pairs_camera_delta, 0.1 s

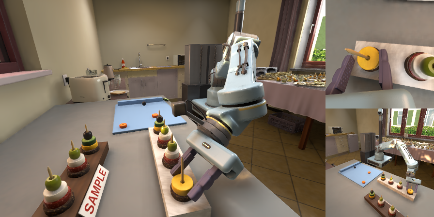R 30 122 292, -69 71 -13, -45 -27 85, 47. Camera 269, -4 -95 -32

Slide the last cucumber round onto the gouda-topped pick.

position x=+12 y=-13 z=+6 rotation rx=+0.1 ry=+0.0 rz=+0.0
